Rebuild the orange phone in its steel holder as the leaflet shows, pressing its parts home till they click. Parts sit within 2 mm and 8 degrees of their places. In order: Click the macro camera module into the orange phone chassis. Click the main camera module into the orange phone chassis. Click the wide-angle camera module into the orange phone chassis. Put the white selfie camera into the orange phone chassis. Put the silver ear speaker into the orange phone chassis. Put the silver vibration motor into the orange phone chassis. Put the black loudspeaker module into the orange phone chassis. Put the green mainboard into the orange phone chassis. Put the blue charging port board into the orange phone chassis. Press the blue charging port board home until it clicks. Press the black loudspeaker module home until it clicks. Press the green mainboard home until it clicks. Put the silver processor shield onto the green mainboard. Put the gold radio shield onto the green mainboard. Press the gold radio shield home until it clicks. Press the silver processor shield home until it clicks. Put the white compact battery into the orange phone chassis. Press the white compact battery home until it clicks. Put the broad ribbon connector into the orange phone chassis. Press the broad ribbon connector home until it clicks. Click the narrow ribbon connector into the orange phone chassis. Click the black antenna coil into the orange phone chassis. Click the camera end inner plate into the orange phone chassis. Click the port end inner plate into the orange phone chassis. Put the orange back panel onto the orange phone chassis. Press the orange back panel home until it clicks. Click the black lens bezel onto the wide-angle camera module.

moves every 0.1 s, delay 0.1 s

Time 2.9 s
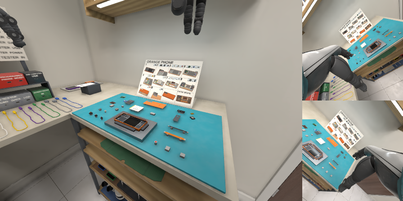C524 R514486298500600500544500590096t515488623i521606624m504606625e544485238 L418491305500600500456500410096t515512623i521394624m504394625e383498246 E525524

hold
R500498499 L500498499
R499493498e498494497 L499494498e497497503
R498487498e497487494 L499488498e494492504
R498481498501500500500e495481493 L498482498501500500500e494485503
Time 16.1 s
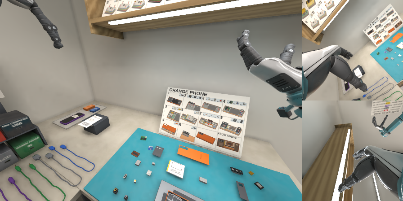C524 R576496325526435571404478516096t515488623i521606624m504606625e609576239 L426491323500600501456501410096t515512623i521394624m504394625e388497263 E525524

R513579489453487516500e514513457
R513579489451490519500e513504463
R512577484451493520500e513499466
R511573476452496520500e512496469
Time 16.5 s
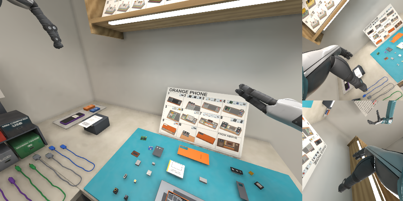C524 R582532320520502598408465519096t515488623i521606624m504606625e615583220 L426491323500600501456501410096t515512623i521394624m504394625e388497263 E525524

R509567468454499519500e510494471
R507560461457502517500e508493473
R506552457459504514500e508491475
R504545455462505512500e507491478
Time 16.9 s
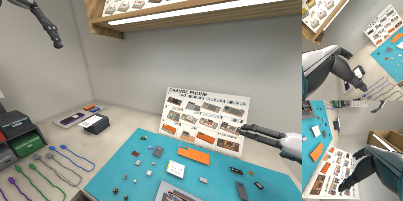C524 R585562305510565576419461544096t515488623i521606624m504606625e619581207 L426491323500600501456501410096t515512623i521394624m504394625e388497263 E525524

R504538455465506510500e506491480
R504531456468506508500e505491483
R504524459472507506500e504491485
R503519463475507504500e503492488
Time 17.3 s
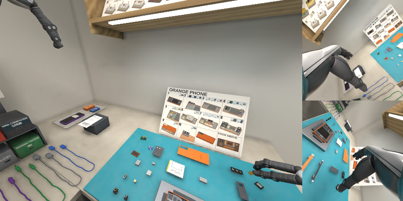C524 R586580282502595531430480568096t515488623i521606624m504606625e622577196 L426491323500600501456501410096t515512623i521394624m504394625e389497263 E525524

R503515468479506503500e502493490
R503511473483505502500e502494492
R502508478486503501500e502495494
R501505485490502501500e501496497
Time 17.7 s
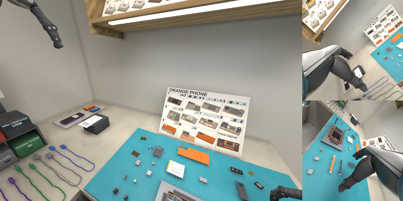C524 R587585270501600508435495576096t515488623i521606624m504606625e623575192 L426491323500600501456501410096t515512623i521394624m504394625e388497263 E525524

R501502491494502500500e501498497
hold
hold
hold
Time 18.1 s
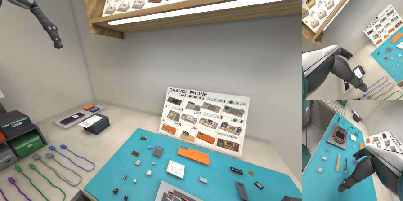C524 R587586266500600500437500578096t515488623i521606624m504606625e623574191 L426491323500600501456501410096t515512623i521394624m504394625e388497263 E525524

R500500500
hold
Ri499500500m500496500
Ri498500500m500476497
Ri496500500m501449480
Ri495500500m502444456
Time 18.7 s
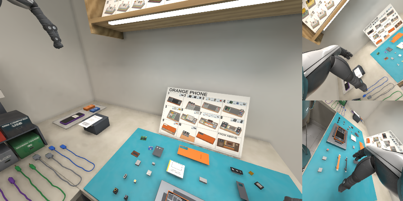C524 R587586266500600500437500578096t515488623i520606624m504592624e623574191 L426491323500600501456501410096t515512623i521394624m504394625e388497263 E525524

Rm502463456
Rm501486471
hold
Rm500499494
